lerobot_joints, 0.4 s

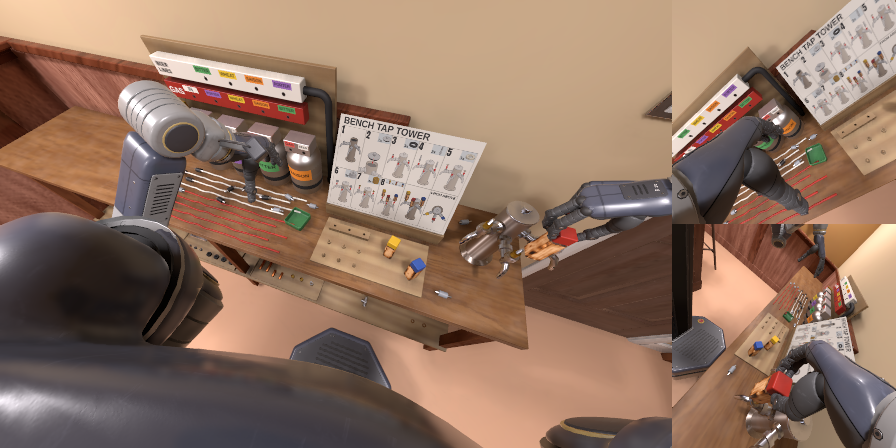R joints 68 95 -86 74 130 -91 -82, 456 -329 1122, 0 0 -100, 0 100 0, 27, tips 15 25 124, 24 67 125, 6 67 125, -10 42 56, -22 42 51. L joints 74 58 -50 129 60 -108 27, 382 294 1131, 0 0 -100, -100 0 0, 96, tips 15 12 123, 21 -106 124, 4 -106 125, -13 -107 122, -28 -104 102. Torso joints 658. Base. Camera 98 23 1505, 50 18 -85, 33 -94 0
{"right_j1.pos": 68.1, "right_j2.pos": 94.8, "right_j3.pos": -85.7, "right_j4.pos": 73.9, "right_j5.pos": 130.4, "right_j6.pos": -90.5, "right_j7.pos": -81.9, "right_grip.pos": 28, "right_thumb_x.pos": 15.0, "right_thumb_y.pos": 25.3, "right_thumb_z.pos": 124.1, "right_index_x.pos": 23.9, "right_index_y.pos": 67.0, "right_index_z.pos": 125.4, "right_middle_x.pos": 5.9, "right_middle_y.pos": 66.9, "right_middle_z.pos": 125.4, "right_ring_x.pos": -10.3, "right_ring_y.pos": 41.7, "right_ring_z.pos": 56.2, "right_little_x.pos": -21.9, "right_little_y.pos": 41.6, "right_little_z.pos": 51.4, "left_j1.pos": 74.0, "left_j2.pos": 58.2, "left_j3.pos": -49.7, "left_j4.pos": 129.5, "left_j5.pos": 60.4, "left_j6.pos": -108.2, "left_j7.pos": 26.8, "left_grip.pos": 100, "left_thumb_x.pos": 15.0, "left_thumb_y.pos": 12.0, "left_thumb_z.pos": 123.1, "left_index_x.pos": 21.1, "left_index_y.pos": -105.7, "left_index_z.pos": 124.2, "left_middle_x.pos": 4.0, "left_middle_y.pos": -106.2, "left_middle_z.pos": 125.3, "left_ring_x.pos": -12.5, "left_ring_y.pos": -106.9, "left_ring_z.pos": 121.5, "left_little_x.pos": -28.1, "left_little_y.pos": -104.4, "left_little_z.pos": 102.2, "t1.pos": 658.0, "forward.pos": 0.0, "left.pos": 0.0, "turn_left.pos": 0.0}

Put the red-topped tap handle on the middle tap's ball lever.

{"right_j1.pos": 64.0, "right_j2.pos": 95.3, "right_j3.pos": -85.0, "right_j4.pos": 67.6, "right_j5.pos": 130.0, "right_j6.pos": -92.7, "right_j7.pos": -82.8, "right_grip.pos": 13, "right_thumb_x.pos": 17.0, "right_thumb_y.pos": 45.0, "right_thumb_z.pos": 118.2, "right_index_x.pos": 22.7, "right_index_y.pos": 58.1, "right_index_z.pos": 122.7, "right_middle_x.pos": 5.5, "right_middle_y.pos": 57.3, "right_middle_z.pos": 122.2, "right_ring_x.pos": -10.2, "right_ring_y.pos": 43.5, "right_ring_z.pos": 55.4, "right_little_x.pos": -21.2, "right_little_y.pos": 40.7, "right_little_z.pos": 52.1, "left_j1.pos": 74.1, "left_j2.pos": 58.2, "left_j3.pos": -49.5, "left_j4.pos": 129.6, "left_j5.pos": 60.5, "left_j6.pos": -108.3, "left_j7.pos": 26.8, "left_grip.pos": 100, "left_thumb_x.pos": 15.0, "left_thumb_y.pos": 12.0, "left_thumb_z.pos": 123.1, "left_index_x.pos": 21.1, "left_index_y.pos": -105.7, "left_index_z.pos": 124.2, "left_middle_x.pos": 4.0, "left_middle_y.pos": -106.2, "left_middle_z.pos": 125.3, "left_ring_x.pos": -12.5, "left_ring_y.pos": -106.9, "left_ring_z.pos": 121.5, "left_little_x.pos": -28.1, "left_little_y.pos": -104.4, "left_little_z.pos": 102.2, "t1.pos": 658.2, "forward.pos": 0.1, "left.pos": 0.0, "turn_left.pos": 0.0}
